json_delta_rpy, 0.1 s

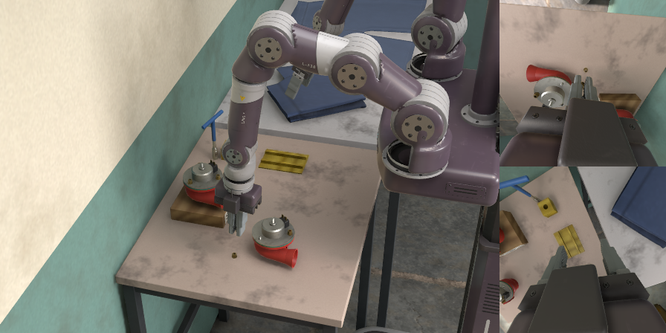R 415 -284 206, 37 -9 -93, -26 -97 -1, 66. L 438 207 109, 6 1 -100, 99 -12 6, 8. Base. Camera -6 1489 1269, 25 -77 -59, -96 -28 -3

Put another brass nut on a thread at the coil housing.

{"right": {"position": {"x": 0.1, "y": -0.3, "z": -0.2}}, "left": {"position": {"x": -5.2, "y": -4.9, "z": 3.2}, "rotation": {"roll": -0.2, "pitch": 1.2, "yaw": 2.3}, "grip": 0.00}}
